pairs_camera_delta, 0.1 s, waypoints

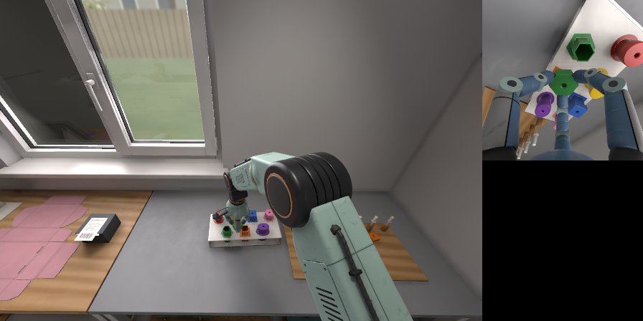R -15 267 764, 0 82 58, -6 -58 81, 33, tips 0 -23 146, 22 13 146, -23 13 146. Base. Camera 799, 0 -81 -58

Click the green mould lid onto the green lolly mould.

position x=-38 y=+1 z=+11 rotation rx=+0.2 ry=-1.8 rz=-0.9 grip=-14 thumb thumb_x=+0 thumb_y=+8 thumb_z=-3 index index_x=-10 index_y=-5 index_z=-4 middle middle_x=+10 middle_y=-5 middle_z=-4 | base forward=+0 left=+0 turn_left=+0.0
